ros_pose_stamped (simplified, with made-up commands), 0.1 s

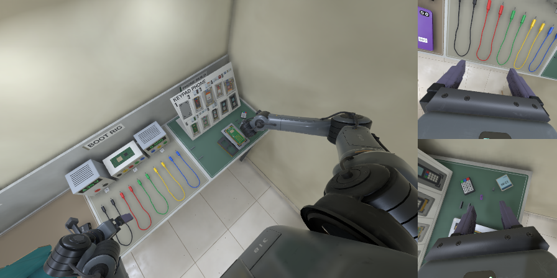R 400 -520 74, 25 -55 -79, -91 -41 0, 53. L 370 269 227, 12 -10 -99, 9 -99 11, 94. Base. Head -40 66. Camera 206 -38 891, 31 -26 -91, -64 -77 0
right_pose: {position: {x: 0.4001, y: -0.5205, z: 0.0737}, orientation: {x: 0.795, y: -0.515, z: 0.270, w: 0.173}}
right_gripper: {position: 0.0532}
left_pose: {position: {x: 0.3702, y: 0.2694, z: 0.2272}, orientation: {x: 0.996, y: 0.046, z: 0.060, w: 0.053}}
left_gripper: {position: 0.0940}
base: {forward: 0.0000, left: 0.0000, turn_left: 0.000}
head: {pan: -0.693, tilt: 1.150}

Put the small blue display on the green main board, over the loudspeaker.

right_pose: {position: {x: 0.3987, y: -0.5309, z: 0.0736}, orientation: {x: 0.751, y: -0.574, z: 0.259, w: 0.198}}
left_pose: {position: {x: 0.3699, y: 0.2694, z: 0.2272}, orientation: {x: 0.996, y: 0.046, z: 0.060, w: 0.054}}
base: {forward: 0.0000, left: 0.0001, turn_left: 0.000}
